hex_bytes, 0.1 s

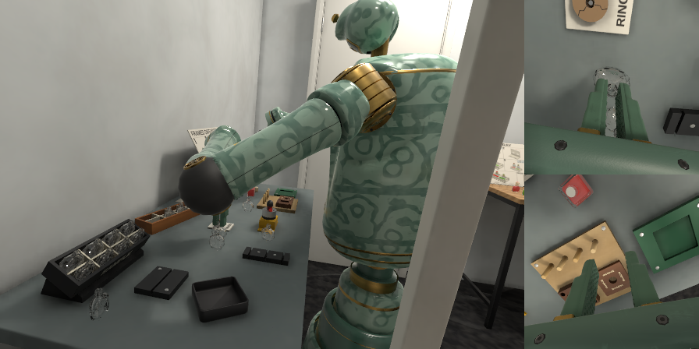R 57 228 1143, 1 100 0, 45 0 89, 30. L -92 292 731, 0 100 -1, 95 -1 -32, 11. Base. Camera 343, 2 21 98, 100 -8 0

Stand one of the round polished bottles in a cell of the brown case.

7DF7BE7E08007FF7E4BA07FD7F87B2800800800FFF800800800
